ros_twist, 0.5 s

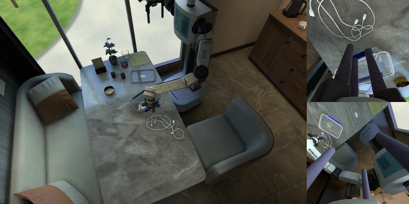R 427 37 1432, 0 0 -100, 0 -100 0, 116. L 691 409 884, 0 0 -100, 99 -10 0, 36. Camera 1035 1133 2218, -25 -49 -84, -86 51 -5

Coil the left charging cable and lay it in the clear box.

right_twist: {linear: {x: 0.000, y: 0.000, z: 0.000}, angular: {x: 0.00, y: 0.00, z: 0.00}}
right_gripper: {position: 0.116}
left_twist: {linear: {x: -0.041, y: 0.185, z: -0.007}, angular: {x: 0.01, y: 0.01, z: 1.92}}
left_gripper: {position: 0.033}
